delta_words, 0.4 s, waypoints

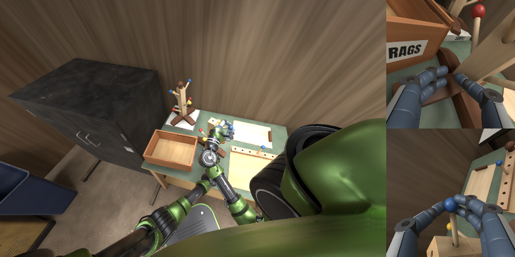R 200 556 424, 70 31 64, 26 73 -64, 12, tips 0 -16 144, 12 14 146, -12 13 146. L 98 820 436, -23 39 89, 79 -45 41, 10, tips 0 14 145, 12 -13 147, -12 -13 147. Camera 882, 0 80 60, 100 0 0

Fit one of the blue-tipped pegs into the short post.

R left 13 away 10 tipnear 3 tipright 4 close 12t500528484i500474487m500474486 L left 1 down 8 near 2 tipright 1 open 4t500500500i500500499m500493501
